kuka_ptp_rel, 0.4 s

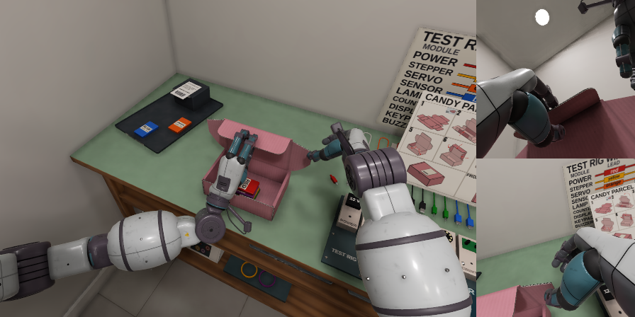R joints 58 41 -30 106 38 -61 77, 829 -187 1029, 30 64 -71, 91 -42 0, 46, tips 22 25 153, 30 92 155, 6 91 154. L joints 48 20 -54 91 -107 -60 120, 789 1 1006, 100 -2 9, 9 0 -100, 24, tips 21 -35 153, 30 -80 154, 5 -80 154. Torso joints 490. Base. Camera 241 -209 1558, 63 28 -72, 42 -91 1

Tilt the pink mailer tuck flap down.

R: PTP_REL {A1 -0.02, A2 0.04, A3 0.03, A4 0.18, A5 -0.05, A6 -0.08, A7 0.08}
R: GRIP(45.8)
L: PTP_REL {A1 -3.27, A2 0.95, A3 0.34, A4 3.57, A5 1.83, A6 0.38, A7 -2.29}
L: GRIP(23.4)
L: SET_thumb({thumb_x 0.0, thumb_y 1.0, thumb_z -0.4})
L: SET_middle({middle_x 0.2, middle_y -1.0, middle_z -0.1})
